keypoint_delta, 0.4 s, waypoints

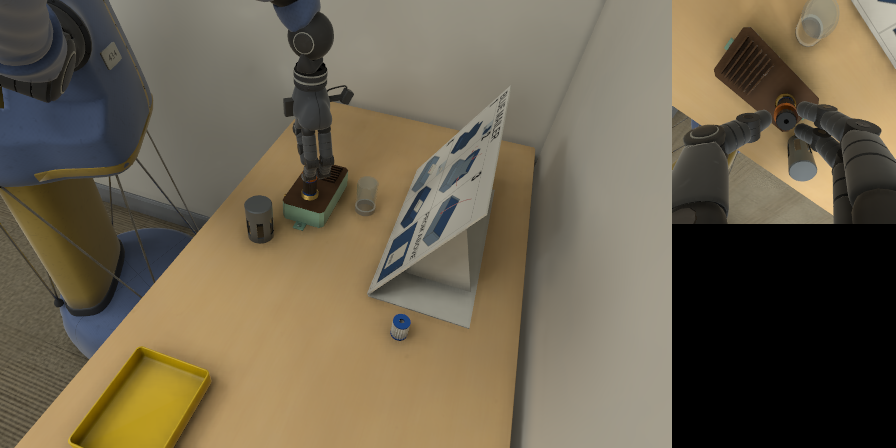R -28 561 758, 0 100 0, 34 0 -94, 29, tips 0 -27 176, 15 25 178, -15 25 178. Base. Camera 686, 3 69 72, 100 -5 0

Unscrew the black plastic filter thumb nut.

R502500502535500495465500505t500500500i500500500m500500500
